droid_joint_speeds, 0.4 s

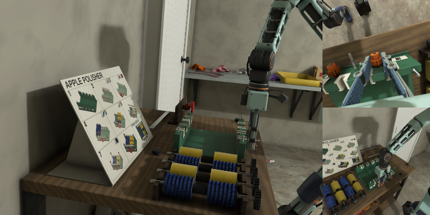R joints 24 39 53 125 -51 41 70, 390 139 55, 0 0 -100, 9 100 0, 29. Torso joints 366. Base. Camera 571 1194 400, 12 -96 -23, -99 -14 7

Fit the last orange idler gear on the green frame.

[0.00, 0.00, 0.00, 0.00, 0.00, 0.00, 0.00, 0.70, 0.000, 0.000, 0.000, 0.000]
